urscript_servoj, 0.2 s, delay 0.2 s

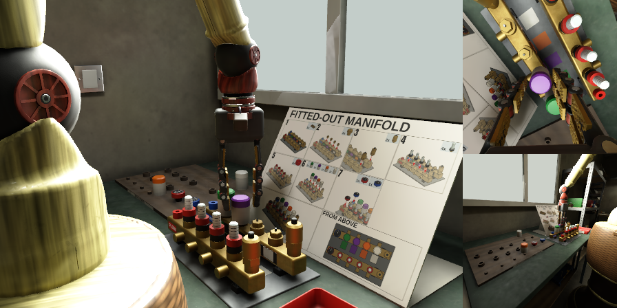R joints -34 -3 40 111 0 31 -39, 374 229 959, 0 0 -100, -95 30 0, 47. Torso joints 262. Base. Camera 104 -442 1215, 34 91 -22, 93 -36 -3
servoj([-0.5883, -0.0529, 0.7065, 1.9374, -0.0064, 0.5472, -0.6738])
rq_move(164)
set_torso([0.262])
set_base([0.000, 0.000, 0.0000])

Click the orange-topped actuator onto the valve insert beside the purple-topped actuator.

servoj([-0.5905, -0.0567, 0.7025, 1.9387, -0.0075, 0.5555, -0.6710])
rq_move(165)
set_base([0.000, 0.000, -0.0001])
